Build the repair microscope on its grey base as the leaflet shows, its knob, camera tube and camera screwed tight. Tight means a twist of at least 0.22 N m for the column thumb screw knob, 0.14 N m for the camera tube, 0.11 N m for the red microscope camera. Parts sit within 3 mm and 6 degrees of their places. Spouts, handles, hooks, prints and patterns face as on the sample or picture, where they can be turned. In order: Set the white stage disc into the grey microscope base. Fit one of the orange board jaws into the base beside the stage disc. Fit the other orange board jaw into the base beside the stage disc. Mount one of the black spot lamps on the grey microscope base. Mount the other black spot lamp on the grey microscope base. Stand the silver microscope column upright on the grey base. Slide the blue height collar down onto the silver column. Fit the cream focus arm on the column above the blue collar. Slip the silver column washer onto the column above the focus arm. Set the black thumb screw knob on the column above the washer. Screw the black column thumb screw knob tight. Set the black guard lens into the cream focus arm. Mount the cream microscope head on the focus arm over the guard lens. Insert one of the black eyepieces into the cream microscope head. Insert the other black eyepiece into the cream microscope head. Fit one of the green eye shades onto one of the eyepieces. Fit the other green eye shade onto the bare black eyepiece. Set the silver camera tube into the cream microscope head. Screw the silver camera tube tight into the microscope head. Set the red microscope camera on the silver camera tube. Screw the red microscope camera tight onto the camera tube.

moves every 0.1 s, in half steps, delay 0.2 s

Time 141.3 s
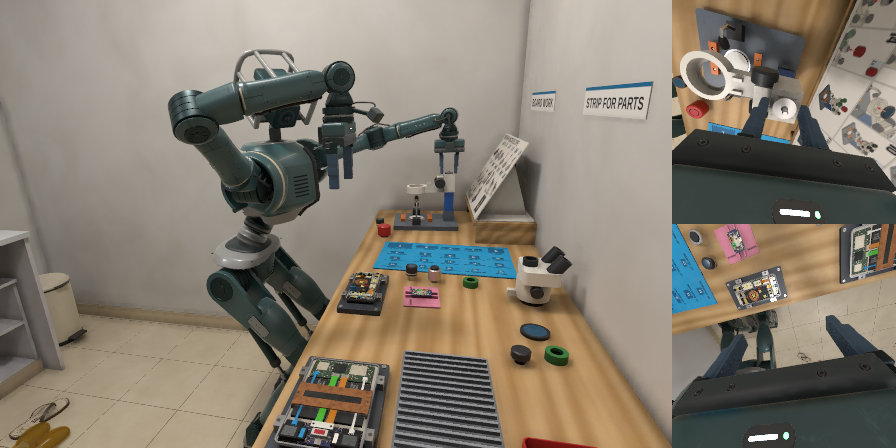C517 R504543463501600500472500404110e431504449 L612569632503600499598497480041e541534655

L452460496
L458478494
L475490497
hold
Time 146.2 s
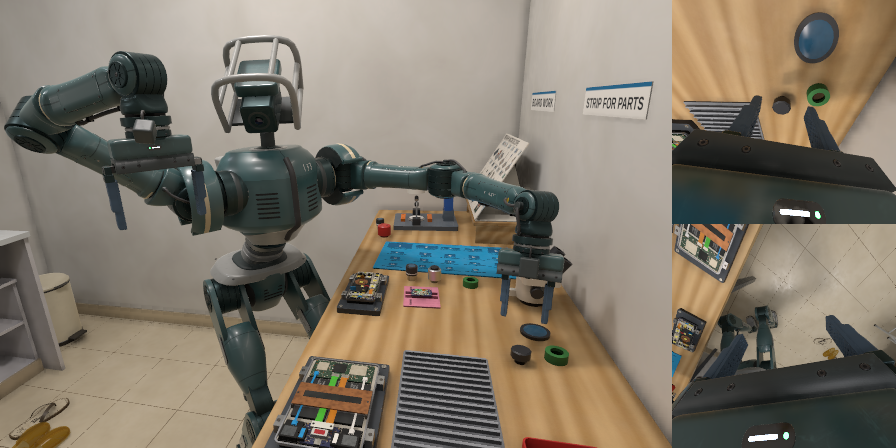C517 R431543400501600500418500442110e365504435 L588606417489597479589500454060e571551501

L499502496500500500500
hold
hold
hold
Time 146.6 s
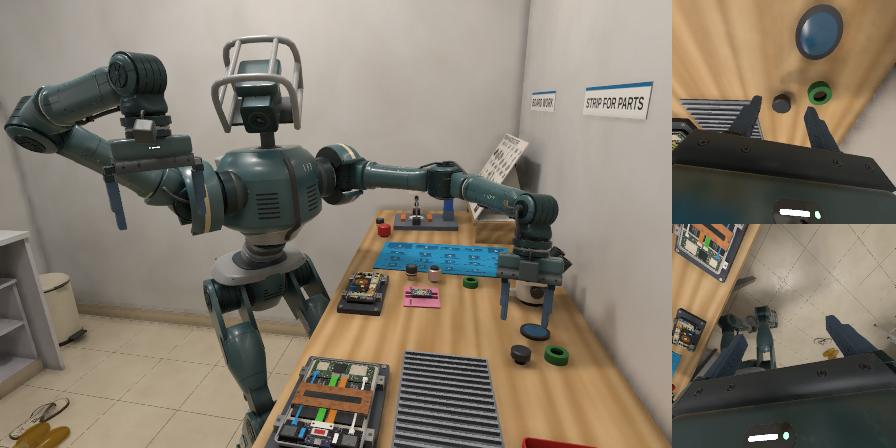C517 R431543400501600500418500442110e365504435 L588607416489597478589500454060e571552500

hold
hold
L502500502
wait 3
L493500485500512500500
L488504472500524500500
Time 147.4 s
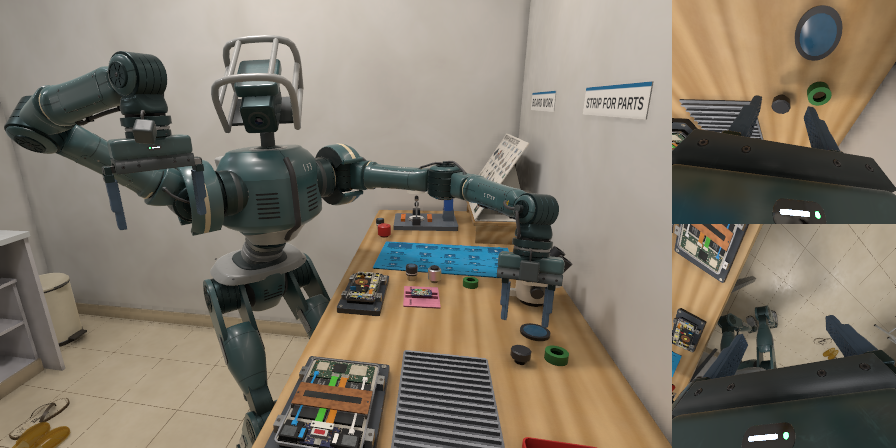C517 R431543400501600500418500442110e365504435 L588607416489597478589500454060e571552500

L485520466500524500500
L488536472498518500500
L490546480498510500500
L493544485
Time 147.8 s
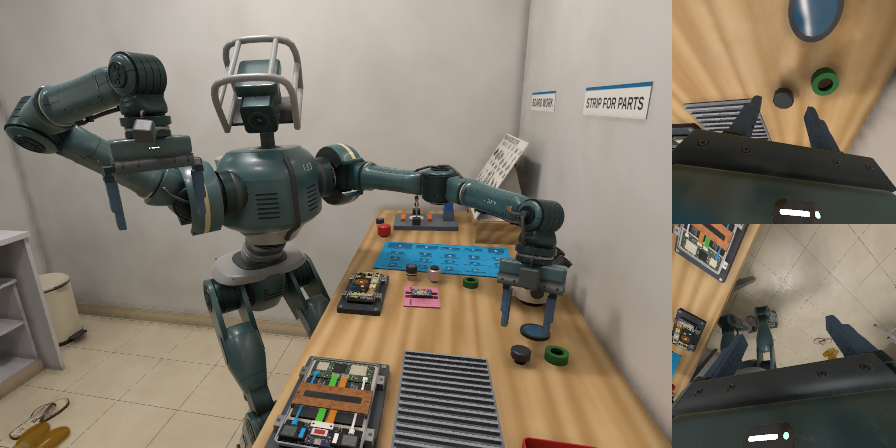C517 R431543400501600500418500442110e365504435 L586609411486597480582500442060e565553493

L494536491
L495526495
L500514498
hold
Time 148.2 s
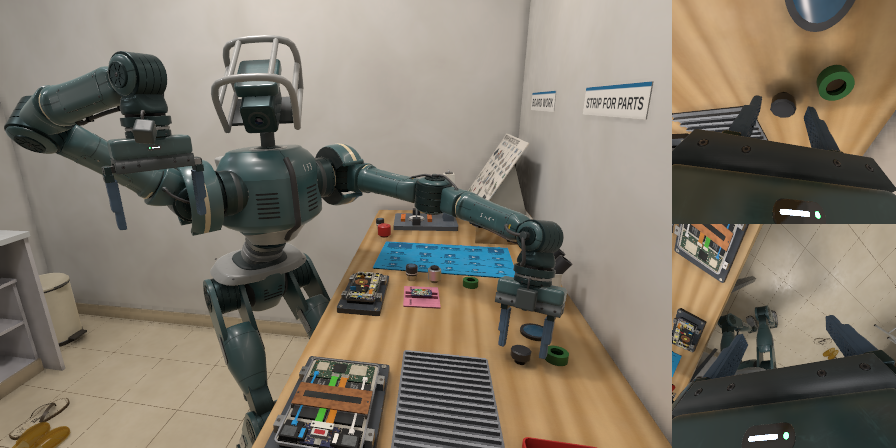C517 R431543400501600500418500442110e365504435 L585618408485597479580499440060e560558487

hold
hold
L500500500500500500460
L500500500500500500460
L500500500500500500460
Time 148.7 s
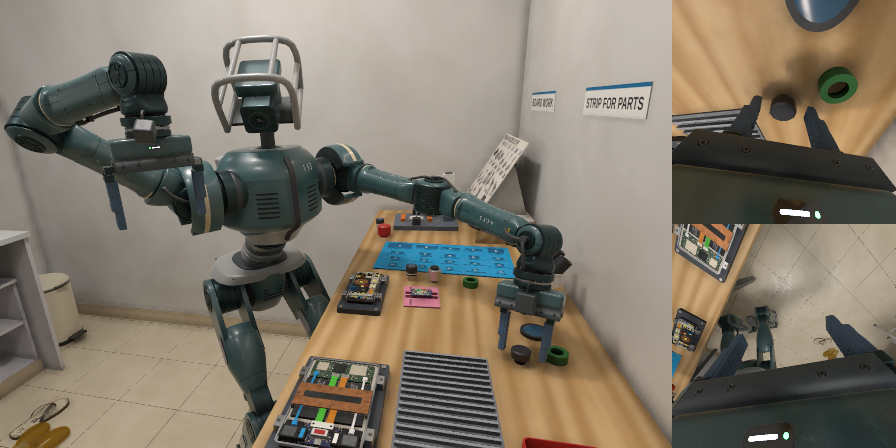C517 R431543400501600500418500442110e365504435 L584619408485597479580499440060e559559487

L500500500500500500460
L500500500500500500460
hold
hold
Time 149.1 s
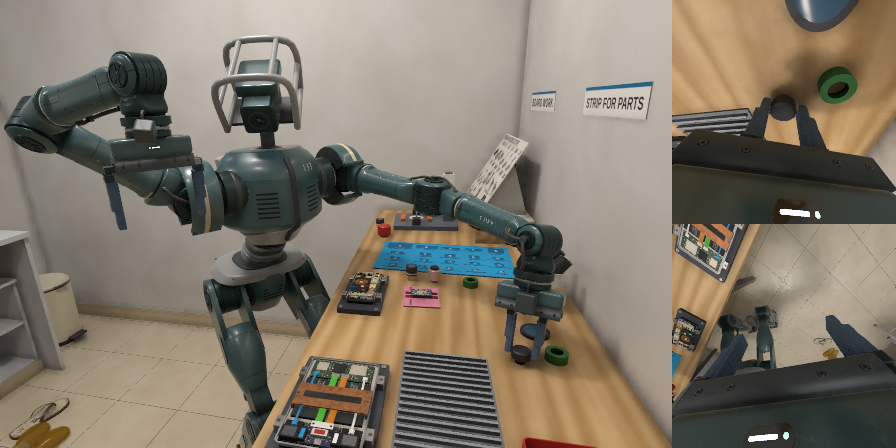C517 R431543400501600500418500442110e365504435 L584619408485597479580499440034e559559487

hold
L500482500
L498460500
L493436504
L486424509
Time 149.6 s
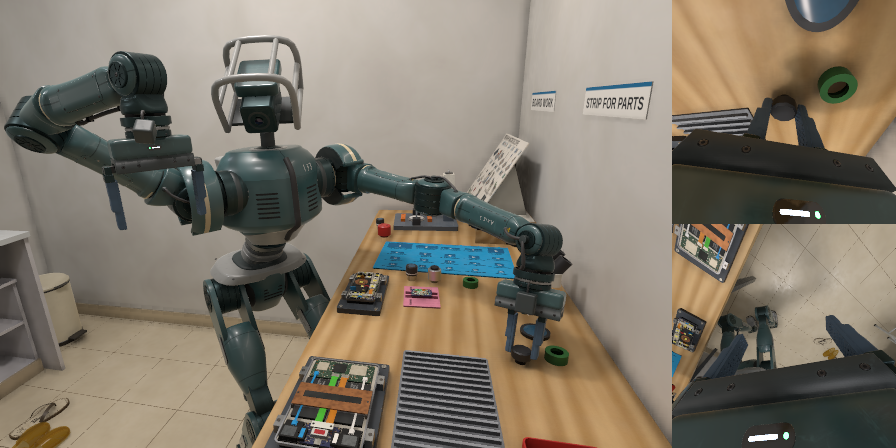C517 R431543400501600500418500442110e365504435 L584618408485597479580499440034e560558487

L473412516
L462408522
L458408525
L460414525e519452531
